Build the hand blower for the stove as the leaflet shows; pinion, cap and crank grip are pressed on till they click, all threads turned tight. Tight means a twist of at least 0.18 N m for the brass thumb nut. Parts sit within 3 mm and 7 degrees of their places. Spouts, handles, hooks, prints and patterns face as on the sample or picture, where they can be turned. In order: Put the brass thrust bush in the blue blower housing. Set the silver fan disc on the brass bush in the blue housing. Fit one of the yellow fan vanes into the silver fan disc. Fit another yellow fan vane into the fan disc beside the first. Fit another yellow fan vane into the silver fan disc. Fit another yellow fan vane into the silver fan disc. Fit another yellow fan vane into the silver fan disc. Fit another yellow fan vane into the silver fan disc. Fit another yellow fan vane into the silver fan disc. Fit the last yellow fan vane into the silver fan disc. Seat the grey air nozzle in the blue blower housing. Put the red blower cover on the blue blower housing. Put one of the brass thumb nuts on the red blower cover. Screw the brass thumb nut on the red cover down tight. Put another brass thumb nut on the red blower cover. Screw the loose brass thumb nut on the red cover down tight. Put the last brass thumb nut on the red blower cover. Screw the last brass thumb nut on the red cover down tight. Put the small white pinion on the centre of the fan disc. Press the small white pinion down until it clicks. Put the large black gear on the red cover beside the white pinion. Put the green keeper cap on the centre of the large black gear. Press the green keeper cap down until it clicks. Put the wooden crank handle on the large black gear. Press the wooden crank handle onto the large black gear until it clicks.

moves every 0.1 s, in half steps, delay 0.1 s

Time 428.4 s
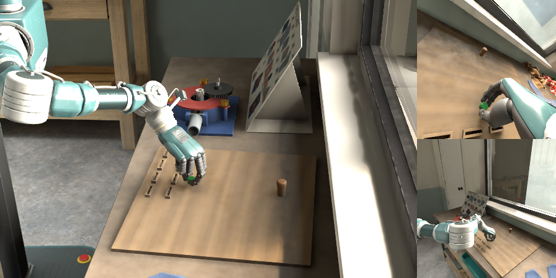C528 R483716605501600499580498440012t515533624i523561625m506559625r490541558l478541552e400642569

R511462579
R513462595
R517466605
R517468609e574474561
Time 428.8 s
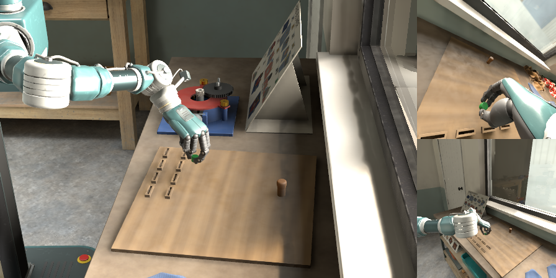C528 R486708621501600499580498440012t515533624i523561625m506559625r490542556l478541551e410638575

R516468611500500502500e573472569
R516466611e569474573
R516468611e565480577
R517470609t500509498m500495498r499501499l500501499e560482582
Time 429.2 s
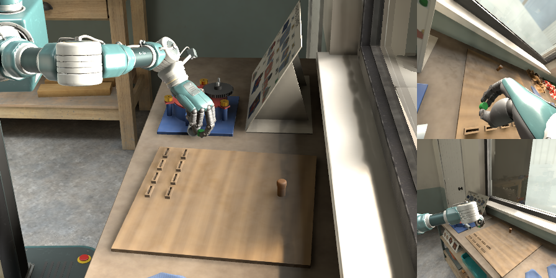C528 R490702644501600499580499440012t515533624i523561625m506559625r490542556l478541551e425632589

R516472611e556486586
R516476613e552490590
R516480613i500495499e548494593
R516484611e543500597
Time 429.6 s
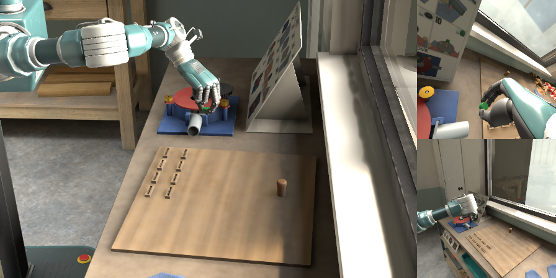C528 R494697667501600499580499440011t515534625i523561625m506559625r489543555l478542550e437629607

R516486613e537500601
R516488613500500498500
R516488613
R516492611
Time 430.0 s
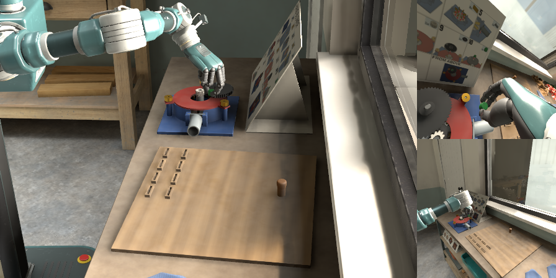C528 R498694689501600498580498440011t515533625i524560625m506559625r489543555l478542550e445628627

R517494605e511508603
R514500591
R509502573e503522570
R505508548t500510496i499495498m500494497e505534546
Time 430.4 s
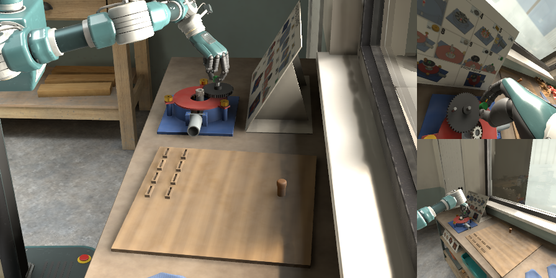C528 R501693710501600498580498440011t515533625i524560625m506559625r489543555l478542550e448630648

R504508526e504530526
R501506510t500510497
Rm500495498
hold
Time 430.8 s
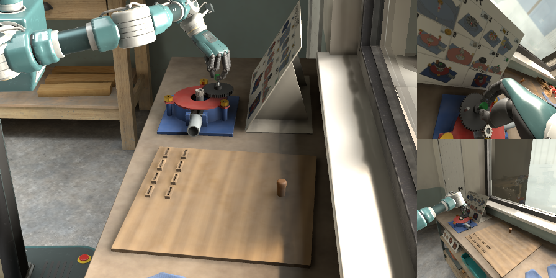C528 R502695715501600498580498440011t515533624i524560625m506558625r489543555l478542550e448635655

hold
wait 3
R498502502
R500504502498500500500e502518502
R500506502e502524498
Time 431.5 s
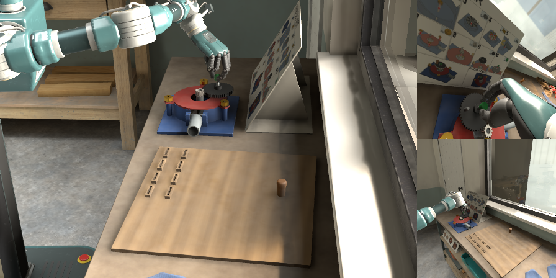C528 R502695715501600499580498440011t514533624i524560625m506558625r489543555l478542550e448635654

R498506500e504524500
R498508500e502520498
R498508502e502520500
R498508500e502522498
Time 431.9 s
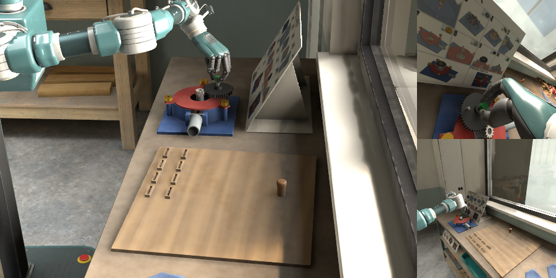C528 R502697715501600498580498440011t514533624i524560625m506558625r489543555l478542550e449640654

R498506500e502522498
hold
hold
hold
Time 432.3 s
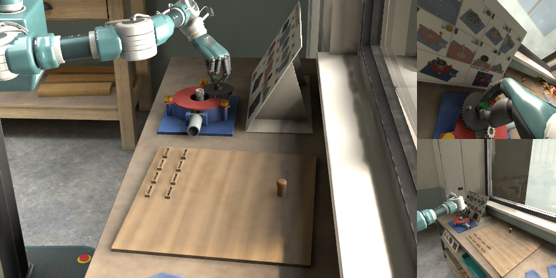C528 R502698715501600498580498440011t514533624i524560625m506558625r489543555l478542550e449643654

hold
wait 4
R498502502
R498506502t501511497
hold
